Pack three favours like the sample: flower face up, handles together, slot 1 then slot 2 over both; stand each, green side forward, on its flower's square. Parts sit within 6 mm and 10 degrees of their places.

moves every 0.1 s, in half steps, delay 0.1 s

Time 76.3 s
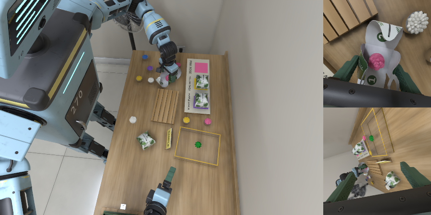C561 R500688277532557576478582447100e409647214 L502730426499600500437500578078e460641481

L500510500
hold
hold
hold
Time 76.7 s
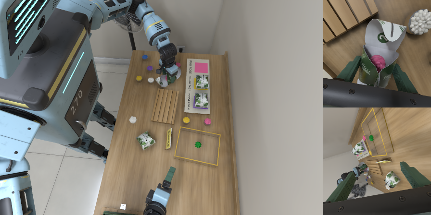C561 R500688277532557576478582447100e409647214 L502732426500600500437500578070e460642481

hold
L500486500
L499462498
L501430496500502500500
L501410489500510500500
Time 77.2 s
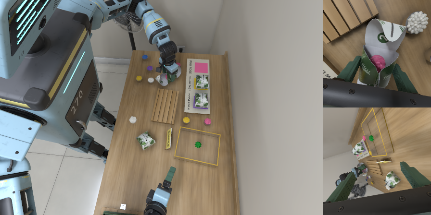C561 R501688277532557576478582447100e409647214 L502726425500600500437500578070e460641481

L506412473500526500500
L512428452500542500500
L519446427500562500500e554490460
L525460408502576499500
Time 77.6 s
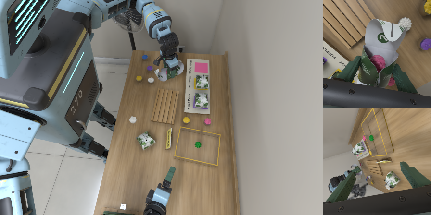C561 R500688277532557576478582447100e409647214 L504709417500600499457501590070e461636481

L527466399502584499500
L526468397500586500500
L525470395500588500500
L526470397500588500500
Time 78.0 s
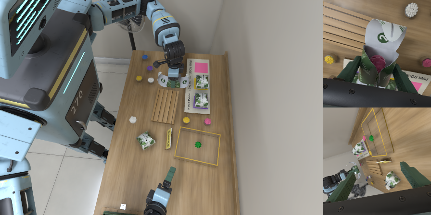C561 R500688277532557576478582447100e409647214 L509701395500600500520500598070e476636467

L528468397500588500500e556484411
R501500502 L526468397500588500500e550480406
R507504515 L526468397500586500500
R512508532 L526470397499588498500
